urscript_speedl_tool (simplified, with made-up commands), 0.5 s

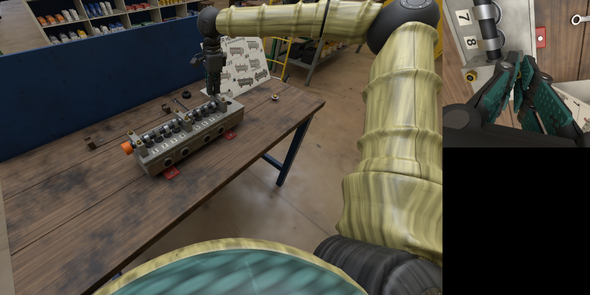R -33 393 696, 0 100 1, -32 -1 95, 6. Base. Camera 570, 0 73 68, 100 0 0

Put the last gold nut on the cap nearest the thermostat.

speedl(in_tool([0.000, -0.001, 0.001, 0.00, -0.01, 0.44]), a=5)
rq_move(200)
set_base([0.000, 0.000, 0.000])
